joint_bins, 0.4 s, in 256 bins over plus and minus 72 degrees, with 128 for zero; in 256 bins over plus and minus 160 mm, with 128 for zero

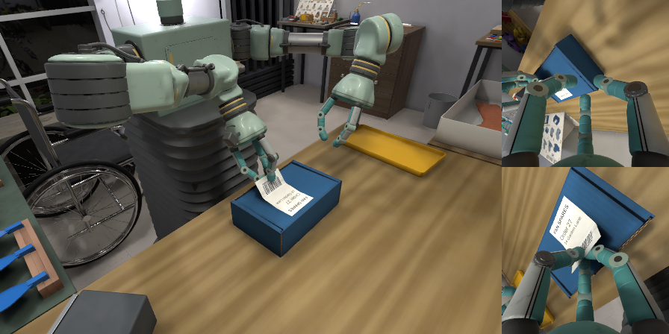R joints 103 26 -103 138 -152 107 78, 438 -76 99, 54 4 -84, -84 -6 -54, 0, tips 0 -9 144, 6 1 145, -3 1 146. L joints 87 39 -73 99 -106 103 109, 489 105 139, -8 -42 -90, 17 89 -43, 28, tips 0 22 147, 19 -11 146, -19 -11 147. Torso joints 266. Base. Camera 806 -463 485, -61 56 -56, 70 71 -5

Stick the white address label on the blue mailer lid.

128 128 128 128 128 128 128 82 128 128 128 128 128 128 128 128 128 122 108 131 119 126 117 141 50 128 128 128 128 128 128 128 128 128 128 128 128 128
